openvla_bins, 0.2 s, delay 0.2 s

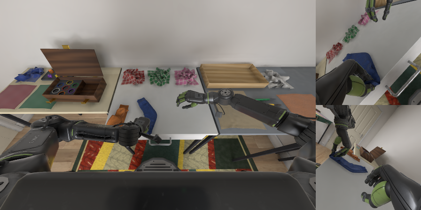R 138 5 620, -47 40 78, -85 -45 -28, 24, tips 15 27 124, 21 66 125, 4 67 125, -13 67 122, -27 68 110. L -66 145 588, -1 60 80, -23 78 -58, 1, tips 15 -35 126, 22 -51 126, 4 -52 126, -13 -49 122, -28 -50 110. Base. Head 0 55. Camera 1363, 0 -57 -82

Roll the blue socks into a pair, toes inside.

128 128 128 128 128 128 64 128 128 128 128 128 128 128 128 128 128 128 128 128 128 128 128 128 128 128 128 128 0 129 117 124 128 134 126 128 131 126 128 128 128 128 128 128 128 128 128 128 128
